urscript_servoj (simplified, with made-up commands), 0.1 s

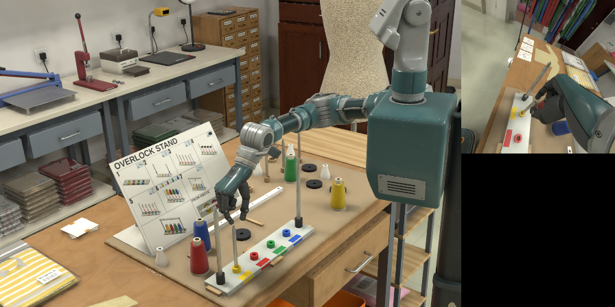R joints 71 28 -81 109 71 -54 23, 444 124 192, -16 14 -98, 49 87 4, 10, tips 15 29 124, 15 64 125, 6 43 74, -10 40 66, -22 39 60. Torso joints 769. Base. Camera -174 1250 941, 44 -80 -40, -89 -46 -6
servoj([1.2475, 0.4953, -1.4202, 1.9095, 1.2375, -0.9443, 0.4049])
rq_move(230)
set_thumb([0.015, 0.029, 0.124])
set_index([0.015, 0.064, 0.125])
set_middle([0.006, 0.043, 0.074])
set_ring([-0.010, 0.040, 0.066])
set_little([-0.022, 0.039, 0.060])
set_torso([0.769])
set_base([0.000, 0.000, 0.0000])

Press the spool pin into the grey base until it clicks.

servoj([1.2342, 0.5127, -1.4247, 1.9219, 1.2297, -0.9360, 0.3998])
rq_move(229)
set_middle([0.006, 0.044, 0.074])
